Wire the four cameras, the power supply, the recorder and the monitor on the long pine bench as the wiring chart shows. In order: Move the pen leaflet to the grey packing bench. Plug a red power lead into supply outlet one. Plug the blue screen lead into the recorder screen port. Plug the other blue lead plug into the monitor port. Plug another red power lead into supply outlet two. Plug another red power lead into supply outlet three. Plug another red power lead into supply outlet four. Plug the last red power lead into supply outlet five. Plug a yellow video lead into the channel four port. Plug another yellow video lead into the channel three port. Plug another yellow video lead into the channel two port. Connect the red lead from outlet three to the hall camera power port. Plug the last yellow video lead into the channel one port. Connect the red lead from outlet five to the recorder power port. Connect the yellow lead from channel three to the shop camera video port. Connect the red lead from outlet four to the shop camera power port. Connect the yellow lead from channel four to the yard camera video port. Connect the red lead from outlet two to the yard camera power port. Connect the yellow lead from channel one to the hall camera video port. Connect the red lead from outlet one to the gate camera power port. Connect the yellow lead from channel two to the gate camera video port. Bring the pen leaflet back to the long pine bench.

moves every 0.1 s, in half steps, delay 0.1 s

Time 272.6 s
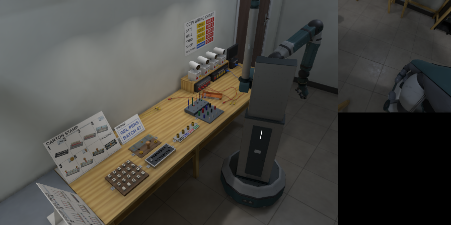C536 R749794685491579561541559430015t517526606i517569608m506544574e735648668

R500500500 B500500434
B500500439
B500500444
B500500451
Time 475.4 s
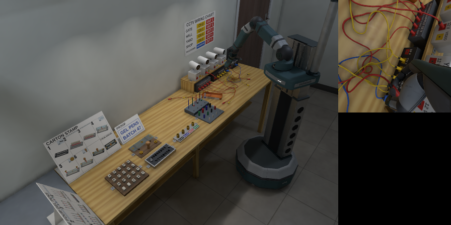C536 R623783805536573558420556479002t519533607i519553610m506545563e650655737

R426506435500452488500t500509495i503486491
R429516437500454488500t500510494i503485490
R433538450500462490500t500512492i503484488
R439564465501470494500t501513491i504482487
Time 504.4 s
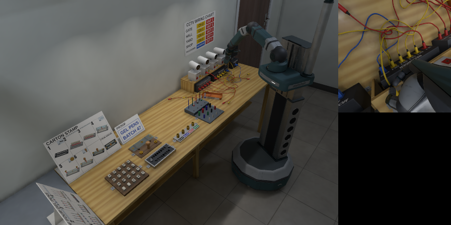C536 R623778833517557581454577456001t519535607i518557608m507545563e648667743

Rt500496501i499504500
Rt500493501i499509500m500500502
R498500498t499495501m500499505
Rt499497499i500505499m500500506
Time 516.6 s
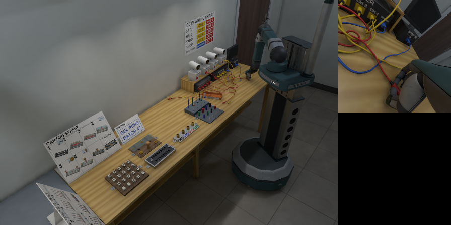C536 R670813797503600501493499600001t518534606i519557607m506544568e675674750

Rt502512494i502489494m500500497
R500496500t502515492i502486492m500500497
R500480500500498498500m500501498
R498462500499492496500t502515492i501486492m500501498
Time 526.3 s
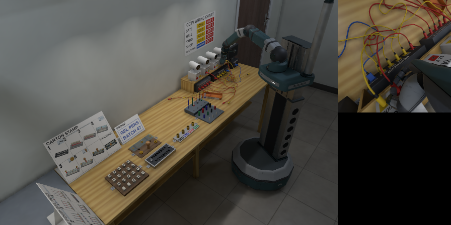C536 R614779829524567570449570450002t518535606i519559609m506545563e643672742

Ri498510498m500498507
Rt500495501i499506499m500499509
Rt500499501i500501500
Rm500501505
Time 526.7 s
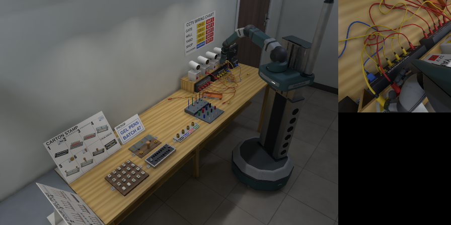C536 R614779829524567570449570450014t517527606i517569607m506543569e643672742

Rm500500503
R500490488i500499500
R502478473
R517466455500502502500
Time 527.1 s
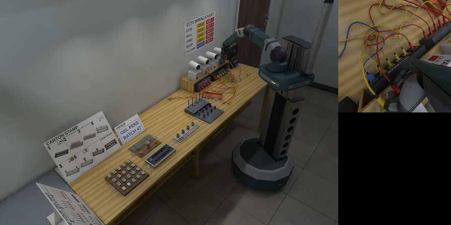C536 R614778828524567570449570450013t517527607i517568608m506543574e643671742

R532456440503508504500
R534462448504528512500
R525478467505550519500
R514490486507562527500
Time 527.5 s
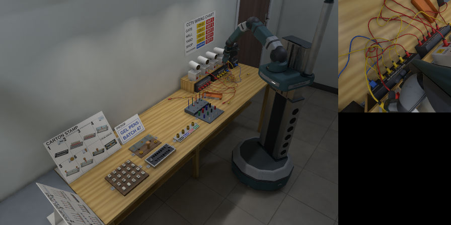C536 R620770817528567569441569457013t517527607i517567608m506543574e646654736

R509494494507564531500
R506494497506562534500
R506494497506562535500
R504496497504560538500
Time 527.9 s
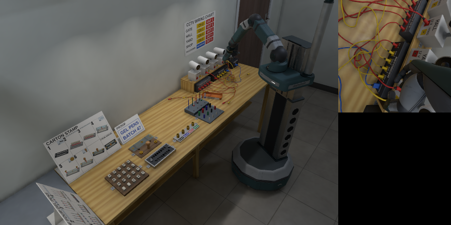C536 R623768815542572556415553495013t517527607i517567608m506543574e648650735

R504498497504560538500
R504498499505558540500
R502498500505556542500
R502498500503552542500
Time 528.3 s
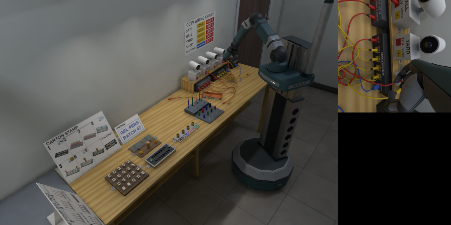C536 R624768814540583539411526536013t517527607i517567608m506543574e650647734

R502498500502546538500
R502500500503532528500
R502502498501520518500
R500500500502510510500
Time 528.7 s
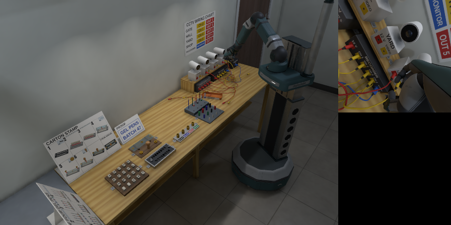C536 R624768813528592529424502565013t517527607i517567608m506543574e652646734

R500500500
R500500500500500500500
hold
hold
B500500493
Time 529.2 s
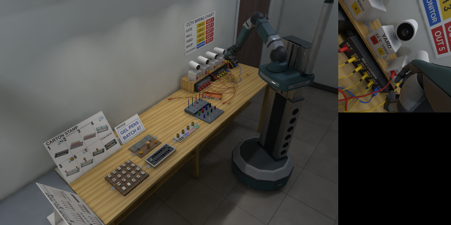C536 R624768813525593528427499568013t517527607i517567608m506543574e652646734

B500500477
R502500500 B500500460
B500500452
B500500456
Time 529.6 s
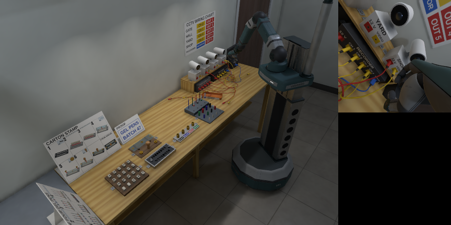C536 R636768819527593526433499574013t517527607i517567608m506543574e656646736

B500500470
B500500488
hold
R500500500
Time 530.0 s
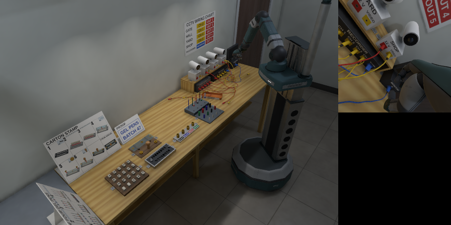C536 R646768822529593524439499579013t517527607i517567608m506543574e662646739

R500500500
hold
hold
R512510498500502500500
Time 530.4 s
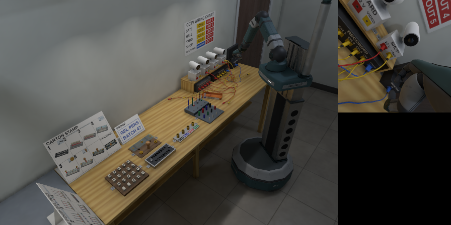C536 R646768822529593524438499579013t517527607i517567608m506543574e662646739

R527524497500504500500
R547542495500508500500
R563558494500512500500
R573566493500514500500
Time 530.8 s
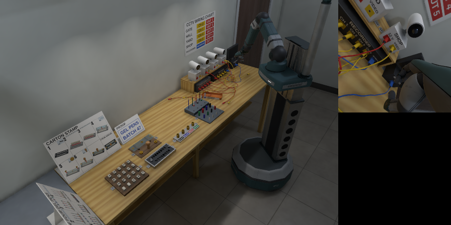C536 R655777821530593522443499582013t517527607i517567608m506543574e666651743

R575568492500514500500
R569562492500512500500
R561552492500510500500
R543536496500508500500
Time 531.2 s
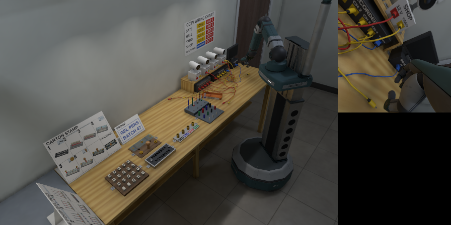C536 R670790820532593519451499587013t517527607i517567608m506543574e672661748

R527522498
R514510497502502499500
hold
hold
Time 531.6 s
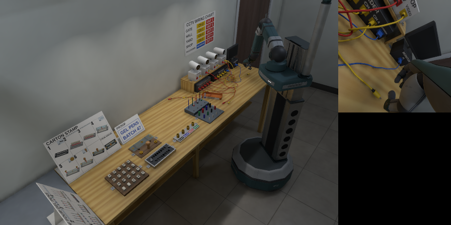C536 R673793819533593518453499588013t517527607i517567608m506543574e674663749

hold
R500500500
R500502500i500499500
R505514503t500502499i500497499m500500499
R511530507500502500500t500500499i500499500m500501500
R515554512500504500500
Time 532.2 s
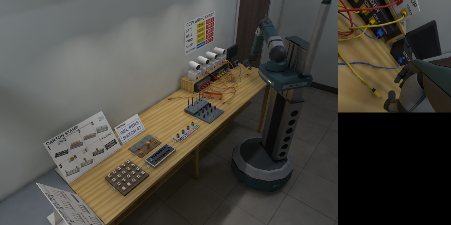C536 R674796819533593518453499588011t517528606i517566607m506543574e675666750

R515574512m500500501
R511566507500502500500
R505546503
R500528500
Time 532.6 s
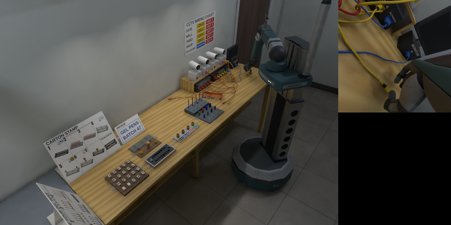C536 R677808822533593517455499589012t517528606i517566608m506544574e676677753

R500516500
R500508500
R499506498
hold
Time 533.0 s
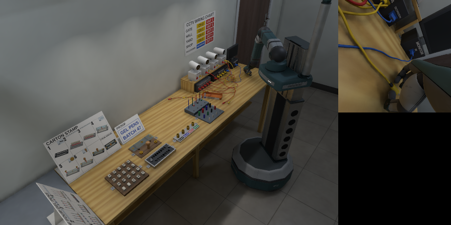C536 R677812822533593517455499589012t517527606i517566608m506543574e676681753

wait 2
Rt501504500i501495500
hold
Rt500504500
Rt500503500i500496500
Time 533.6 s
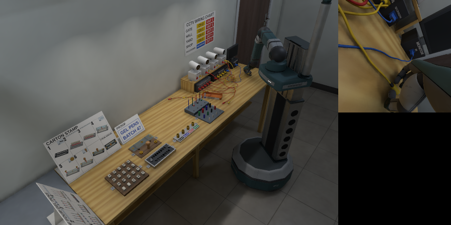C536 R677812822533593518455499589008t518530606i518563607m506543574e676682754

Ri500496501
Rt500498501i500496501
Rt500496500i501496500
Ri501495500
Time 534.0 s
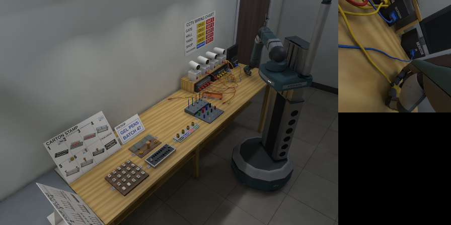C536 R677812822533593518455499589004t518532606i518559608m506543574e676681753

hold
Ri500496500
Ri500496500
Rt500502500i500499500m500500499
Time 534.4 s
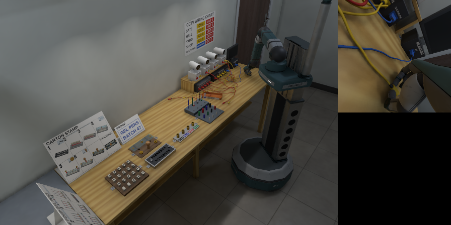C536 R677812822533593518455499589005t518529606i519554607m506543574e676681753

Rt500505499i500498499m500500497
Rt501506498i501497498
Rm500500497
Rt500505498i501494497m500500497
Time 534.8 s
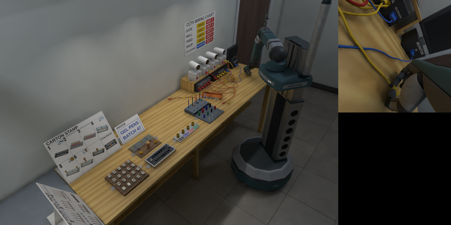C536 R677812821533593518455499589002t518532606i519554607m506543572e676681753

Rt499504498m500500497
Rm500500497
hold
R501504502497506505500m500500497
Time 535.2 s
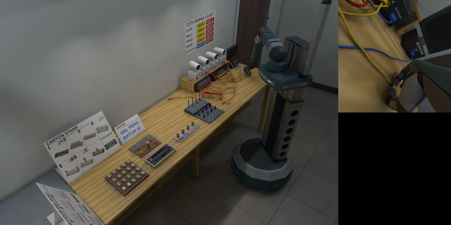C536 R677812821533593518455499589001t518533607i519555608m506544569e676681753

R501504504494518515500
R503504503492524520500m500500497
R503504501492526521500
R503504501495522516500
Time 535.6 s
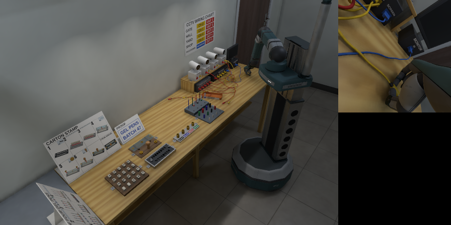C536 R677812821526596511465499594001t518533606i519555608m506544566e677681753

Rm500501498
hold
hold
Rt500506496i502489493m500500501
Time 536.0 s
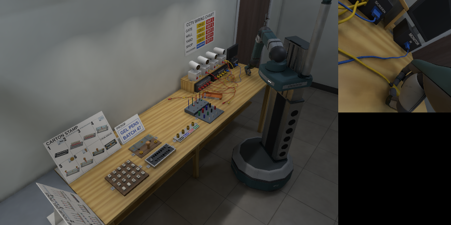C536 R676813821520598507474499597001t518534606i519555608m506544563e677681753

R502500499t500511494i503484490m500500501
R501484497t501512493i503484489
R498462494499496496500t501513493i501483489m500501499
R491436484496484489500t501509495i502486491
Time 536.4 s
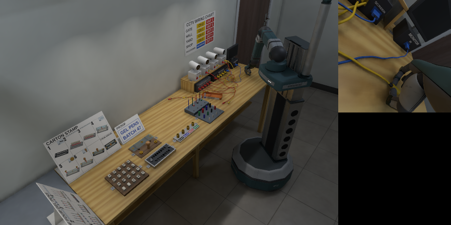C536 R677811821520598506474499597000t517534606i520555608m506544564e677680753

R482422470494472481500t501505497i502490494
R472428461494460475500i502489493
R467442452494452470500t500507496i502487492
R464456449493446466500t501509495i501486491
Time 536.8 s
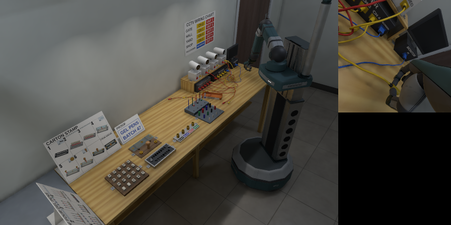C536 R672795814533594510452508587001t518534606i522554609m506545563e673661748

R460464450493444466500t501510495i500485490
R455468452494442468500t502512494i502483488
R451472453494442468500t502513493i504482487
R450474458494442470500t502513492
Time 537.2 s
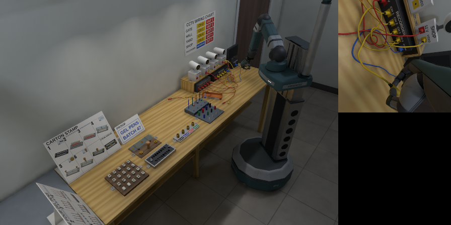C536 R666788805547586522427524564001t517534607i519554609m506545563e668653744

R449476460494440470500i503483487
R445478461497440472500
R442480465498440473500
R441480467498440473500t501512494i503484489
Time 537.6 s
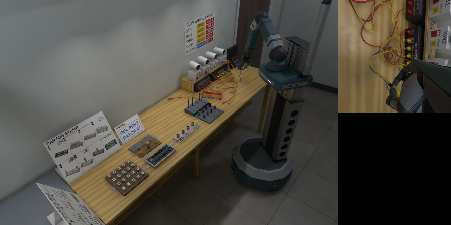C536 R655782797551575543414543526001t518534606i519554609m506545563e661646739

R437482470500440475500t501509495i502486490
R433484476501440477500t501511494i503485489
R429486482501440477500t501513493i503483487
R422490494501444478500
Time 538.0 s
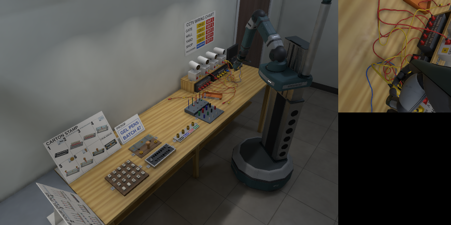C536 R641778791540566564421560487001t517534607i519554609m506545563e653642734

R415496509501448483500t502513493
R407504531499456485500
R403510549501466489500
R409512556502476493500
